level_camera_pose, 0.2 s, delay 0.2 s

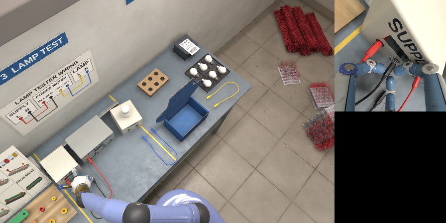R -358 1397 296, -36 76 54, 52 -31 79, 19, tips 0 -19 132, 12 9 130, -16 9 133. Base. Camera 1437, 6 90 44, 100 -7 0
R411849324464576554552469579019t500500500i500500500m500500500 B500500500

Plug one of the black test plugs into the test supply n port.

R412850322448564556543462582030t500499500i514506505
